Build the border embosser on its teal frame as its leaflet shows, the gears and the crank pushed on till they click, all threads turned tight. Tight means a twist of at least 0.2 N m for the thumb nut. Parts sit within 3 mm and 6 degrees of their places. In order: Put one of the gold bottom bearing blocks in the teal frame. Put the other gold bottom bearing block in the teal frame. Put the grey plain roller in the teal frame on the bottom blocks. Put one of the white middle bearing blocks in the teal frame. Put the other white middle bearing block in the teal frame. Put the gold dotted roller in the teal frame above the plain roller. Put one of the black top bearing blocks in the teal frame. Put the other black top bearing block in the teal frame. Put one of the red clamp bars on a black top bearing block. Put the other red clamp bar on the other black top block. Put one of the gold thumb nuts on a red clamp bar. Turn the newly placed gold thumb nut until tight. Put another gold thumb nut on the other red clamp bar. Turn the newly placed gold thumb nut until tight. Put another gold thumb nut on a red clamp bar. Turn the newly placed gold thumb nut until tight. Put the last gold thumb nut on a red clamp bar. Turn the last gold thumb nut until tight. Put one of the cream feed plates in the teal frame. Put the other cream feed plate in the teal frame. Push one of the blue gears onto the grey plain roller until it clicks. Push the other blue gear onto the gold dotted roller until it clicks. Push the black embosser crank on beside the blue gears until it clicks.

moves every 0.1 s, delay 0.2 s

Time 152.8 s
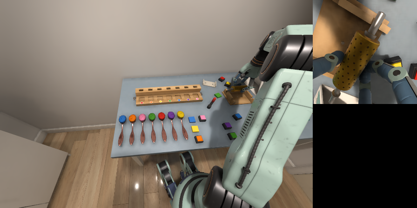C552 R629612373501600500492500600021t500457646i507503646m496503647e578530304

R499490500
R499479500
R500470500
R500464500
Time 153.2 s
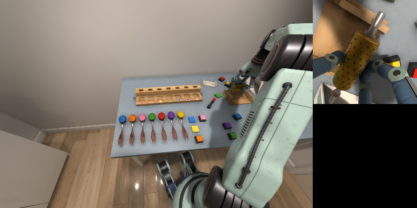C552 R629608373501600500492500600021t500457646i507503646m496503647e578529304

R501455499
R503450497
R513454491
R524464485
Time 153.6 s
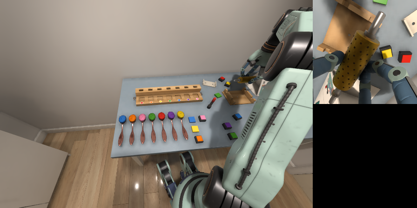C552 R631587373501600500492500600021t500457646i507503646m496503647e578528302

R535478479499501500500
R542490475500501499500
R545498473
R545499472500500499500
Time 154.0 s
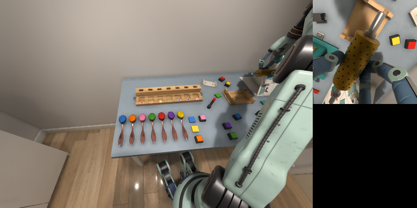C552 R646579363501600500493500600021t500457646i507503646m496503647e586529300

R545501472
R545500473499501498500
R545500473
R545501473
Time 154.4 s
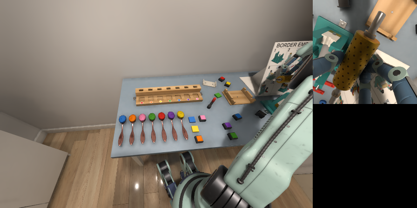C552 R666579351503600500493500600021t500457646i507503646m496503647e597534297

R541507475500500499500
R534515480
R521520487500501499500
R510522494
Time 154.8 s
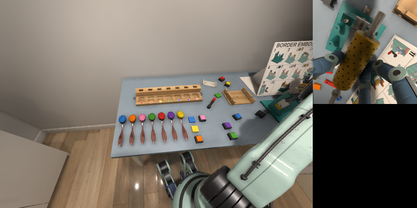C552 R683584341503600500494500600021t500457646i507503646m496503647e610542293

R502518498
R500514500
R500507500
hold
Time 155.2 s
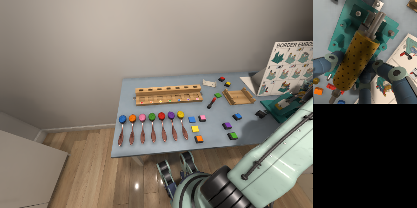C552 R684592340504600500494500600021t500457646i507503646m496503647e609540293

hold
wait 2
R500507501
R500514501
R500514501
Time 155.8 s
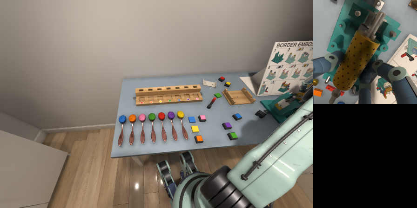C552 R684593340504600500494500600021t500457646i507503646m496503647e609540293

R500510500
R500507500
R500505500
hold
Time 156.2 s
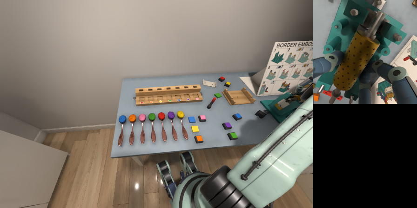C552 R684598340504600500494500600021t500457646i507503646m496503647e608540293

hold
hold
R500500500
R500502500
R500503499
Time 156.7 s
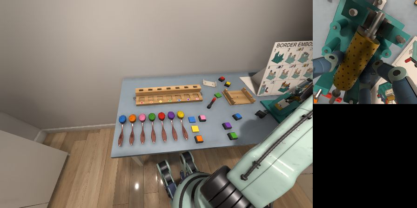C552 R684599340504600500494500600021t500457646i507503646m496503647e608540293

R500503499
R499503500
R499504500
hold
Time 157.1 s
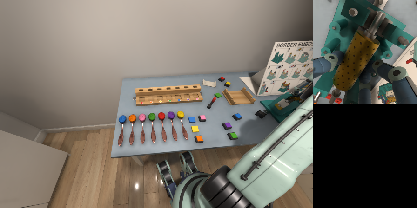C552 R684601340504600500494500600021t500457646i507503646m496503647e608540294

hold
hold
R500500500t500507499i492496495m509495494
Rt500501500i499500500m501500500
Rt500498500i502501500m498501500
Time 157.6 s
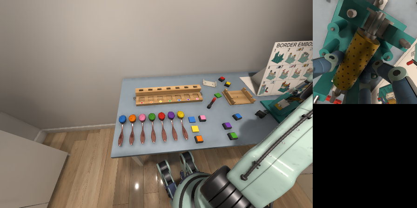C552 R684602340504600500494500600022t500457646i507503646m496503647e608539294

Rt500496500i503502500m496502500
Rt500490500i513507499m487507499
Rt500478500i532519500m465520498
Rt500484500m466519499
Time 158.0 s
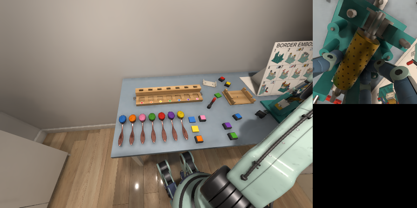C552 R684601340504600500494500600031t500452647i511506646m491506647e608540294

Rt500495500m475514500
Rt500506500m490505500
Rt500509500
Rt500509500
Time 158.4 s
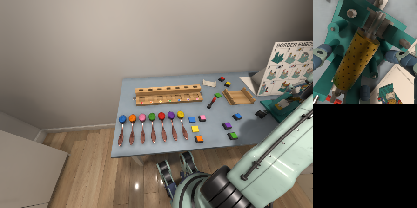C552 R684601340504600500494500600085t500441647i540523647m459524647e608540294

Rt500509500
Rt500508500
hold
hold
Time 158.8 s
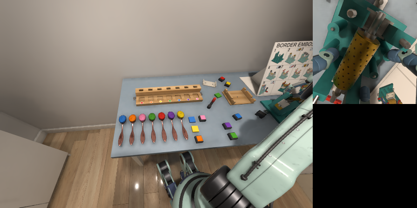C552 R684601340504600500494500600079t500451647i541523647m459523647e608540294

hold
R500494500
R500485500
R499474500
R499465500
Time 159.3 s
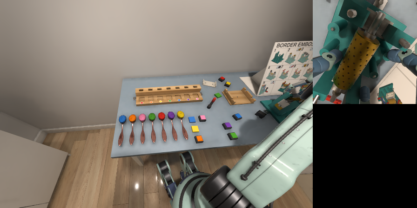C552 R684598340504600500494500600078t500453647i541523647m459523647e608540293

R491461497501507500500
R478462493502519499500
R466469489503529499500
R458484487503536499500
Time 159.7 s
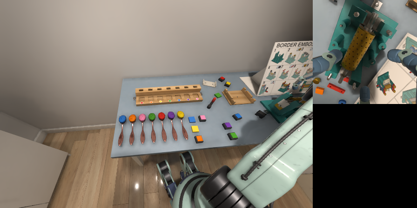C552 R681585339504600501502499600078t500453647i541523647m459523647e604535291

R455495487504539499500
R454499487504539500500
R457508487504538500500
R460521488504535500500
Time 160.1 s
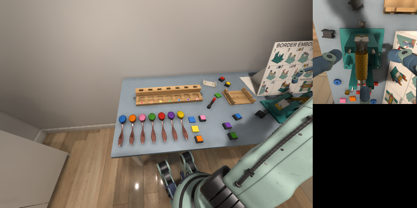C552 R661578333508600504560492580078t500453647i541523647m459523647e582517284

R470534491503526501500
R484543495502514501500
R496543499
R499536500500501500500
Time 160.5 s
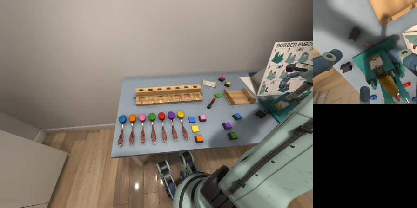C552 R649589330509599505585489552078t500453647i541523647m459523647e570512280

R500527500
R500520500
R500512500
R500505500
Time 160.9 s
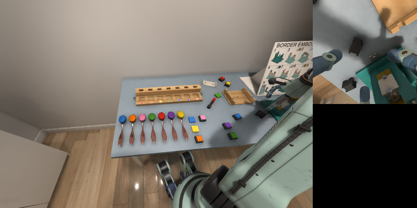C552 R648605329509599505586489550078t500453647i541523647m459523647e572513282

hold
hold
hold
R499500499500506502500
R497500497499513503500
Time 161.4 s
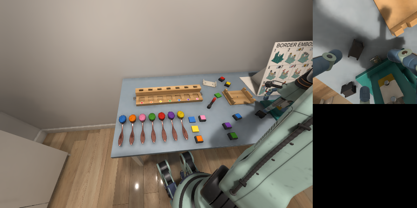C552 R648606330509599505586489550078t500453647i541523647m459523647e572514282

R496500496499520504500
R495500496498524505500
R494500495497529506500
R493501494497533506500
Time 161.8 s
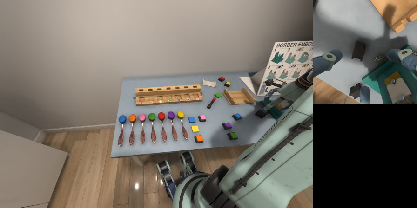C552 R646606328504600502597495525078t500453647i541523647m459523647e574514283

R492503494496533506500
R493504494496531505500
R495506496496525504500
R496508497496519503500
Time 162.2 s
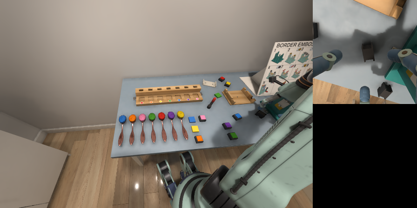C552 R643607326496600497598503482078t500453647i541523647m459523647e575515284

R497511498498511502500
R498512499499505501500
R500508499
hold
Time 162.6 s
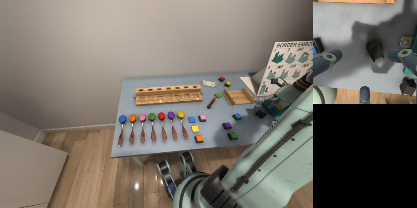C552 R641611324491599494591506459078t500453647i541523647m459523647e577516285

R500500500
hold
R500501500
R500508501
R500516501
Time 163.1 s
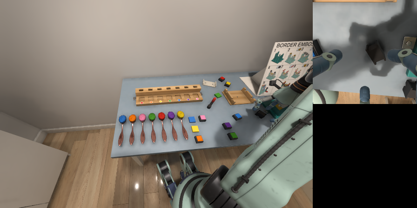C552 R641612324491599494591506458078t500453647i541523647m459523647e578517285

R500519501
R500517501500500499500
R499513500
R499511500
